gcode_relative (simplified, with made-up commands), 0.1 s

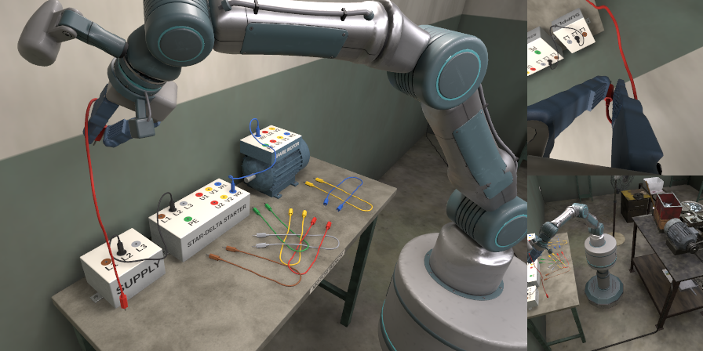R 367 686 491, 60 36 -72, 14 84 53, 11. Base. Camera -196 765 731, 70 -50 -52, -56 -83 4

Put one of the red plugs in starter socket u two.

G91 G1 X5.0 Y-21.7 Z-5.3 A-1.2 B0.5 C0.0 S0.2
